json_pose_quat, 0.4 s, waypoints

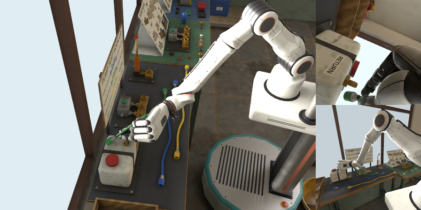R 663 528 182, 90 36 -24, -36 93 6, 0, tips 21 54 178, 23 75 179, 9 63 89, -14 60 80, -31 60 72. Camera 352 1202 1115, 18 -67 -72, -95 -30 4
{"arm": {"position": [0.663, 0.528, 0.182], "rotation": [0.601, -0.125, 0.778, 0.133], "gripper": 0.000, "thumb": [0.021, 0.054, 0.178], "index": [0.023, 0.075, 0.179], "middle": [0.009, 0.063, 0.089], "ring": [-0.014, 0.060, 0.080], "little": [-0.031, 0.060, 0.072]}}

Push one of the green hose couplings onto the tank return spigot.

{"arm": {"position": [0.654, 0.527, 0.208], "rotation": [0.600, -0.126, 0.779, 0.133], "thumb": [0.022, 0.068, 0.174], "index": [0.025, 0.062, 0.175], "middle": [0.009, 0.064, 0.089], "little": [-0.030, 0.059, 0.072]}}
